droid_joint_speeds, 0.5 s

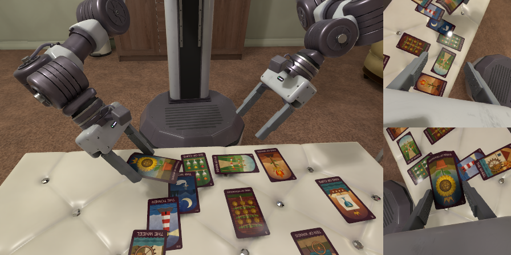R joints 40 6 37 41 -76 -74 -28, 600 -184 78, 17 55 -82, 94 -33 -2, 66. L joints 39 19 -24 71 -84 -26 25, 551 67 136, 10 -60 -79, -99 -17 0, 84. Torso joints 497. Camera 941 -122 440, -78 10 -61, 13 99 1

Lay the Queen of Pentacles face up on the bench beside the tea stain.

[-0.19, 0.07, -0.02, 0.31, 0.41, 0.18, 0.18, 0.38, 0.00, 0.00, 0.00, 0.00, 0.00, 0.00, 0.00, 0.20, 0.000]
